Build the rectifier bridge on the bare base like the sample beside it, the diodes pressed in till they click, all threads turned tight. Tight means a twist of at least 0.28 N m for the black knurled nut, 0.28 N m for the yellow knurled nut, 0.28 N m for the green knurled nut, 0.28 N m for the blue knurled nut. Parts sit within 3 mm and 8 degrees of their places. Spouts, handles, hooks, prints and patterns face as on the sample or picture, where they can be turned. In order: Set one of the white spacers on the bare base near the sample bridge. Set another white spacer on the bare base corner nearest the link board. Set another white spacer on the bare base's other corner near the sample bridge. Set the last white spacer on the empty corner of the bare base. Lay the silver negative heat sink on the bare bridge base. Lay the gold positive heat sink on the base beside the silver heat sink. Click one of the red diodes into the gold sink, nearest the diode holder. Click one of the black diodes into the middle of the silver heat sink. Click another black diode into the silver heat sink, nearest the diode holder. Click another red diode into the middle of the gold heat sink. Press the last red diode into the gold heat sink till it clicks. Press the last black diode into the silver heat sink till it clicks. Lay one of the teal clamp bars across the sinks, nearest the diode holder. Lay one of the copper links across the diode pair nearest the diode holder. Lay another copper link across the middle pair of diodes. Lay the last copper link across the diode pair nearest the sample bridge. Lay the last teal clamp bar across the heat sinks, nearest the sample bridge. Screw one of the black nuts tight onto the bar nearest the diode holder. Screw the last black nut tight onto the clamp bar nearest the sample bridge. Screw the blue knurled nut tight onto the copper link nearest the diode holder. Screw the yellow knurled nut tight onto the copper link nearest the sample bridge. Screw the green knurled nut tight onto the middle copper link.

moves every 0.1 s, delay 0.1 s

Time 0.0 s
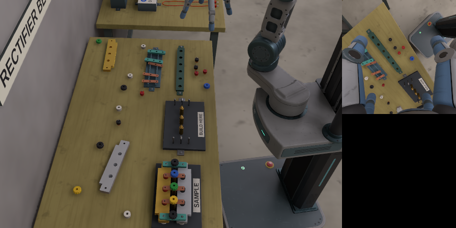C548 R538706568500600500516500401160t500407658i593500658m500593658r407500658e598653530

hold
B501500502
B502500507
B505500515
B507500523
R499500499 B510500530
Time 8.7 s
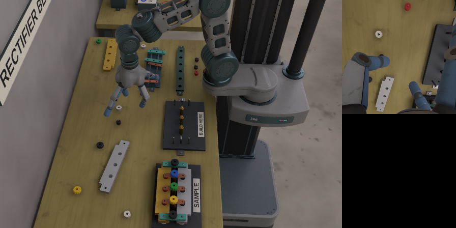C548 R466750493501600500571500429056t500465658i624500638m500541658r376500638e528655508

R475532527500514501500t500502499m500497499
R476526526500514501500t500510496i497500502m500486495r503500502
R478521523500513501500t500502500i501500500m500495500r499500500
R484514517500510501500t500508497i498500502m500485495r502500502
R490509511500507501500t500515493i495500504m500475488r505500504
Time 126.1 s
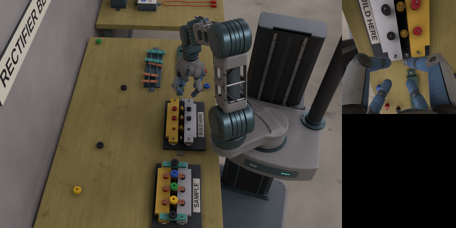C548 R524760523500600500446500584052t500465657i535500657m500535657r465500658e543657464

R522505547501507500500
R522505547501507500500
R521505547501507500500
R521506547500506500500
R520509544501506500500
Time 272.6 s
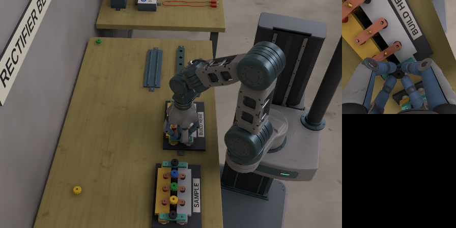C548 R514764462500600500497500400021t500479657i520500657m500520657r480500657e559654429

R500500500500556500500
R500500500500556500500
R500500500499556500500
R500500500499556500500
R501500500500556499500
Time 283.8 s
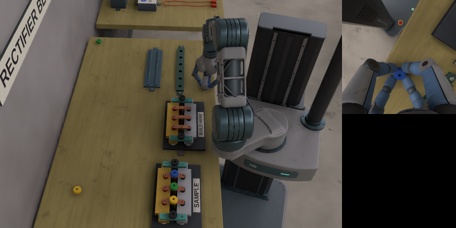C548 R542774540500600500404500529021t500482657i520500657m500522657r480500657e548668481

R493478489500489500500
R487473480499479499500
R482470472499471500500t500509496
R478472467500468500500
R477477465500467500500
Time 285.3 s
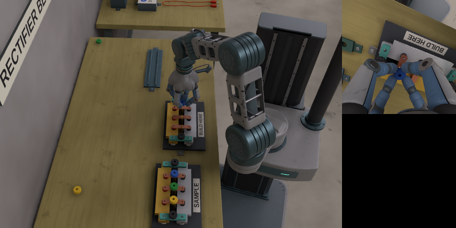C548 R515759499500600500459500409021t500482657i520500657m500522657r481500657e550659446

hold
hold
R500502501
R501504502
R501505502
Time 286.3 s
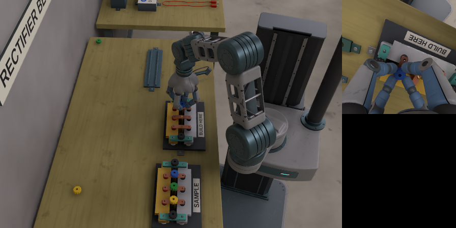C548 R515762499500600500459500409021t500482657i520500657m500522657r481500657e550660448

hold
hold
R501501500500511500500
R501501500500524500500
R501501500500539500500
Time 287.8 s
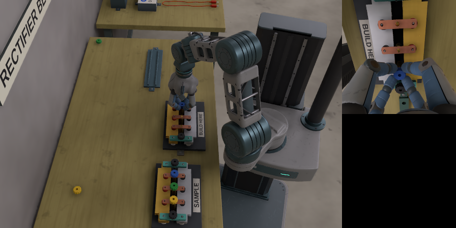C548 R515763498500600500452500588021t500482657i520500657m500522656r481500657e548658448

R500501503500557500500
R500501503501558500500
R501501503501558500500
R501501503500558500500
R501501503500558500500
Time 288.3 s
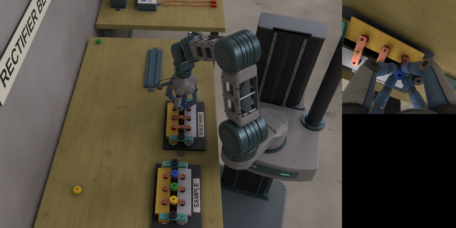C548 R515763498501600500552500585021t500482657i520500657m500521656r481500657e547657448

R502501503501557500500
R502501503501557500500
R502501503500558500500
R502501503500558500500
R503501502501558500500
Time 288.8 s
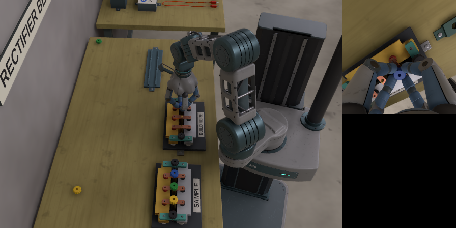C548 R515763499500600499600500497021t500482657i520500657m500521656r480500657e546657449

R503501502501556500500
R503501502500545500500
R503501502500532500500
R502501501500518499500
hold
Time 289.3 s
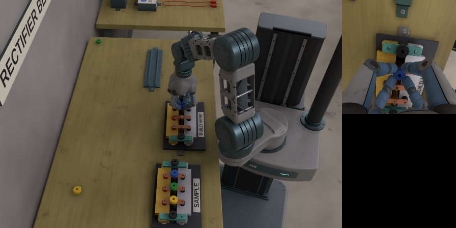C548 R515763499500600500574500433021t500482657i520500657m500521656r480500657e546656448

hold
R502500501500501500500
hold
Rt500507497i489499495m500490496r512499494
Rt500502499i496500498m500497498r504500498
R502499501500499500500t500499500i501500500m500501500r499500500
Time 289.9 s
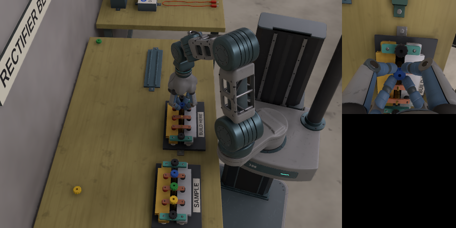C548 R515763499500600500573500432022t500482657i520500657m500522657r480500657e546656449

R502496501500492500500t500497500i503500500m500503500r497500500
R502493501500483500500t500495500i505500500m500505500r496500500
R502493500500468499500i504500500m500504500
R500495500500455499500i502500500m500500499r498500499
R499498499500447500500t500498500i501500500m500498500
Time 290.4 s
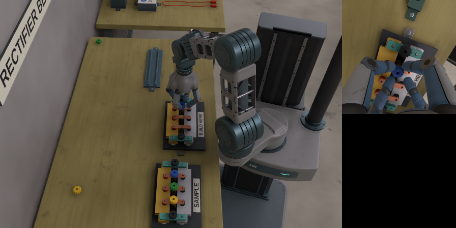C548 R515760499501600500596499471032t500476657i525500657m500527657r475500658e547656447

R500499499500443500500t500498500i501500500m500499501r499500500
R501500500500441500500
R500500500500441500500t500499500
R499500500500441500500m500501500
R500500500500441500500
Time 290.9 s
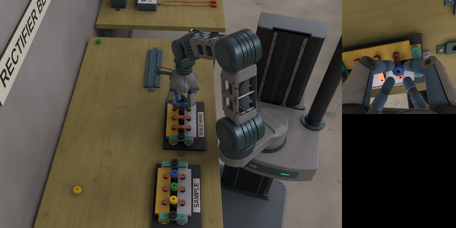C548 R515760499500600500570500571033t500474657i526500657m500526657r474500658e547656447

R500500500500441500500e503503500
R500500500500441499500
R501500499500441499500
R499500500500442500500
R499500500500441500500
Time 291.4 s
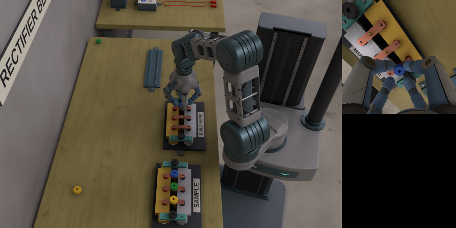C548 R515760499500600500468500595034t500474657i526500657m500526657r474500658e548657447

R501500500500441500500
R500500500500441500500
R500500499500441500500
R500500499500442500500
R500500500500442500500
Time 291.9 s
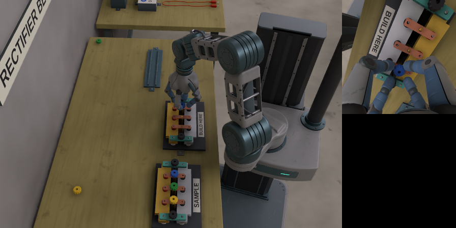C548 R515760499499600500401499515034t500474657i526500657m500526657r474500658e549658447

R500500500501441499500
R500500499501441499500
R500502499500444500500
R500504500500449500500e503505502
R500504500500462500500
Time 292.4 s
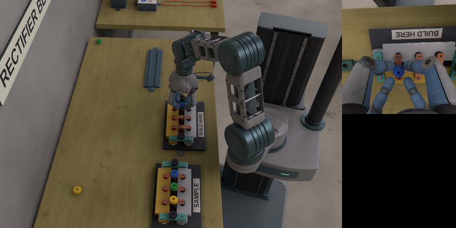C548 R515761499500600500438500421034t500474657i526500657m500526657r474500658e550659447

R500503499500475500500
R499502501500488500500
hold
hold
hold
R500501500t500505500i496500500m500496500r505500500
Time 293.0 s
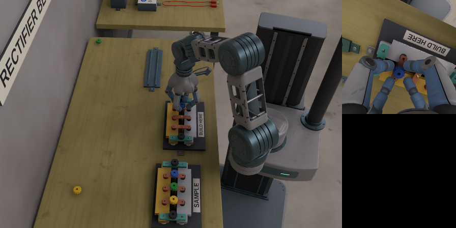C548 R515762499500600499458499409034t500474657i526500657m500526657r474500658e550660447

R501502499
R501502499t500505500m500496500r505500500
Rt500505500i496500500m500495500r505500500
Rt500499500i496500501r500500499
R500501500500501500500i496500500m500498500r500500499
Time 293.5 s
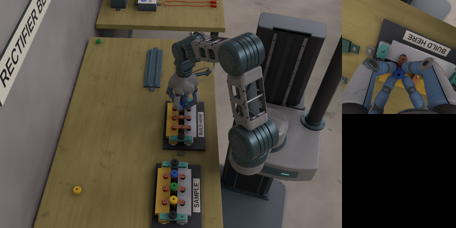C548 R515762499500600500457500410024t500479658i521500657m500521658r478500658e550660447

R500501500500511500500t500504499i498500499m500497499r506500498
R500500500500523500500t500509497i493500496m500491496r512500496
R500500500500538500500t500512495i487500493m500485493r517500493
R500501500500550500500t500511495i485500492m500484492r518500492
R500500500500555500500i486500493
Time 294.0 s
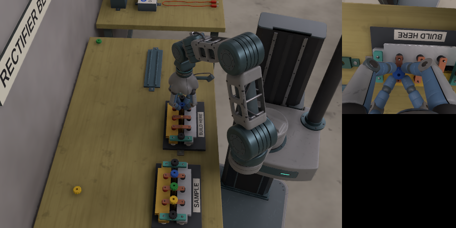C548 R515762499500600500417500444021t500480657i519500657m500520657r479500658e549659447

R500500500500556500500
R500500500500556500500
R500500500500557500500
R501500500500557500500
R501500500500556500500
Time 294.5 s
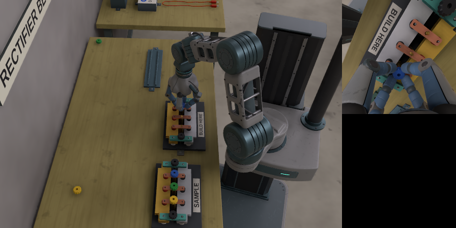C548 R515762498500600501410500544021t500481657i519500657m500520657r479500658e548658447

R501500500499556501500
R501500500499556501500
R501500500500557500500
R501500500500557500500
R501500500500556500500
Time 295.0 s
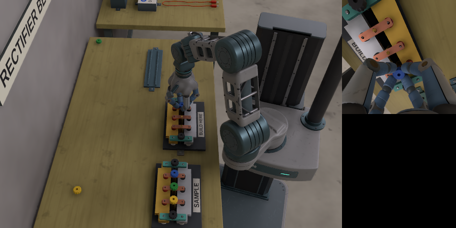C548 R515762499500600501494499600021t500480657i519500657m500520657r480500658e547657447

R501500500500556500500
R501500500500557500500i487501493m501485492r517501491
R501500500500556501500i487501493m501485492r517501491
R502500500500556501500i487501493m501485492r517501491
R501500499500556500500i487501494m501485493r516501492
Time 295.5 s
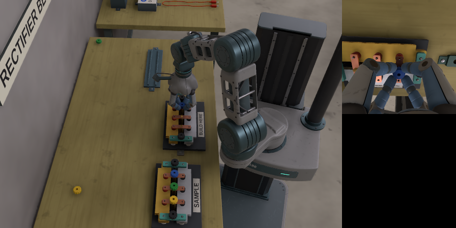C548 R515763499500600500583500555021t500480657i520500657m500520657r480500657e547657448

R501500499500557500500i486501494m501485493r516501492
R501500499500557500500i486502494m502486493r516502492
R501500499500556500500i486502494m502485493r516502492
R501500499500554500500i487502493m502485493r516502492
R501500499500544500500i487502493m502485493r517502492
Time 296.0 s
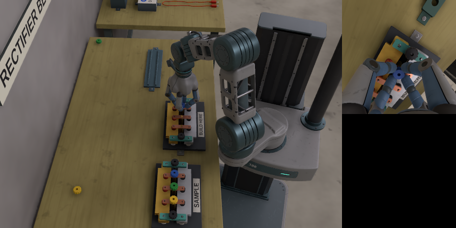C548 R515763499501600500590500456021t500480657i520500657m500520657r480500657e546656448

R501500499500531500500i487502494m502485493r517502492
R501500499500516500500i487502494m502485493r517502492
Ri487502494m502485493r517502492
Ri487502494m502485493r517502492
R501500499499500500500i487502494m502485493r517502492
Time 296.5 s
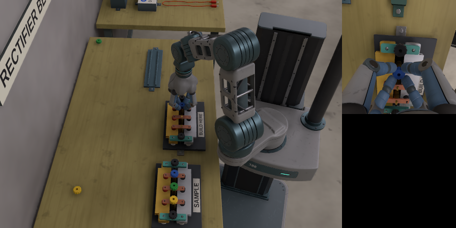C548 R515763499500600500573500432021t500480657i520500657m500520657r480500658e546656448

Ri487502494m502485493r517502492
Ri487502494m502485493r517502492
Rt500508497i490502496m502489495r513502494
Rt500503499i497501499m501496498r504501498
R501499499500498500500t500499500i501500500m500501500r499500500
R501496499500491500500t500497500i503500500m500503500r497500500
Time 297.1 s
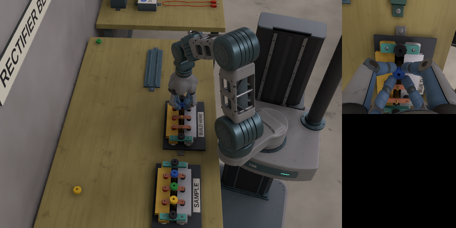C548 R515762499500600500573500432023t500479658i521500657m500521657r478500658e546656448

R500493499500482500500t500495500i505500500m500505500r495500500
R500494500500468500500t500495499i506500500
R500496500500455500500i503500500
R500498500500446500500t500499500
R500499500500442500500m500501500
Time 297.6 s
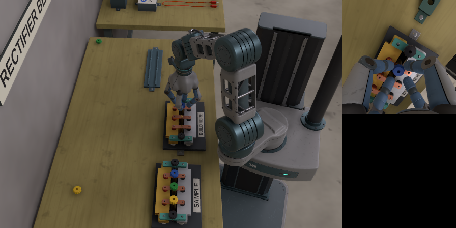C548 R515760499500600500600500492034t500473657i526500657m500526657r474500658e547656447

R500500500500441500500
R500500500500442500500
R500500500500442500500e503504499
R500500500500441500500
R500500500500441500500
